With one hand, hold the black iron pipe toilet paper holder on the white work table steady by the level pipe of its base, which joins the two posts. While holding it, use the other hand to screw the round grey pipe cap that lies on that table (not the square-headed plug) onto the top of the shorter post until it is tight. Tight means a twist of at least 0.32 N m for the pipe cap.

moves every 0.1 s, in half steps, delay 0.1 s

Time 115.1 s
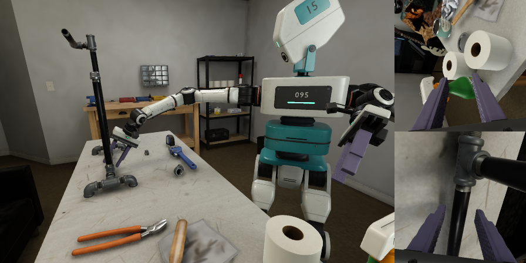C515 R394592466445583489424445466063e487520521 L577552347436553445512578561040e689546377

R558450493508518496509
R571452486514530496500
R582460479517538496500
R581470461511540496500
R574480444501542496500e488472433
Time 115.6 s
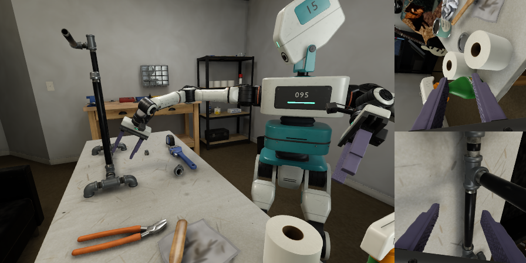C515 R413580460447584512415450483072e486518517 L577552347436553444512578561040e689546377

R564492425488540498500e488470426
R551498410479536501500
R543506401470534502500
R538512394463534504500
R533512393462534505500
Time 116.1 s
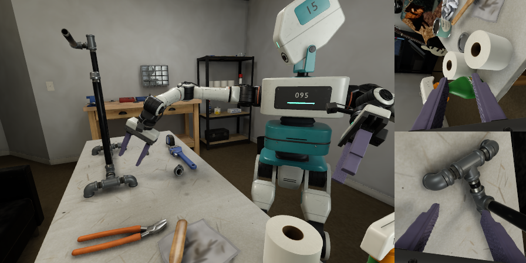C515 R426580436451586511417450524072e484513499 L577552347436553444512578561040e689546377

R533510393464532506500
R532508392464532506500
R532508392462532505500
R533508393462532505500
R533508393464532506500
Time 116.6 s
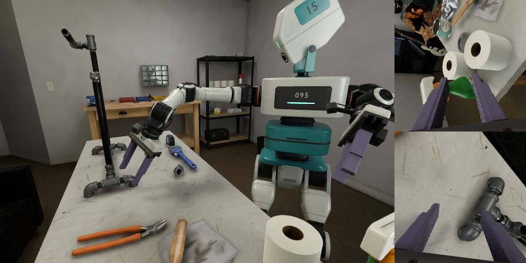C515 R434582409448585499432459561072e485514484 L577552347436553444512578561040e689546377

R532508392464534506500e524506427
R531508393462534505500e529506420
R532508394462532505500
R532506397464532506500
R526506408468528507500
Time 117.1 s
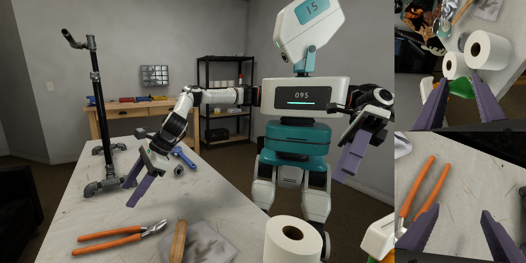C515 R443585379441580488458482589072e492516463 L577552347436553444512578561040e689546377

R522504422472524506500
R517504444479518504500
R511502465487510503500
R504500483493504502500
hold
